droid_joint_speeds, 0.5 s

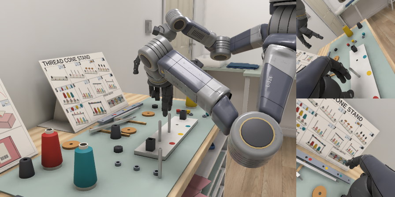R joints 19 74 -65 84 37 -93 57, 592 -74 189, 0 0 -100, 99 -12 0, 96, tips 15 -12 123, 23 106 124, 6 106 125, -10 40 66, -21 39 60. L joints 69 47 -66 106 87 -89 -49, 411 185 124, 5 -16 -99, -27 95 -16, 22, tips 15 -28 125, 24 -65 126, 6 -65 126, -10 -40 66, -21 -39 60. Torso joints 570. Base. Camera 117 961 372, 40 -88 -25, -91 -42 0

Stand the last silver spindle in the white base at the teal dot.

[0.00, 0.00, 0.00, 0.00, 0.00, 0.00, 0.00, 0.00, 0.000, 0.000, 0.000, 0.000, 0.000, 0.000, 0.000, 0.000, 0.000, 0.000, 0.000, 0.000, 0.000, 0.000, 0.000, 0.50, 0.11, 0.10, -0.09, 0.14, -0.38, -0.30, 0.77, 0.000, 0.000, 0.000, 0.000, 0.000, 0.000, 0.000, 0.000, 0.000, 0.000, 0.000, 0.000, 0.000, 0.000, 0.000, 0.001, 0.000, 0.000, 0.000]
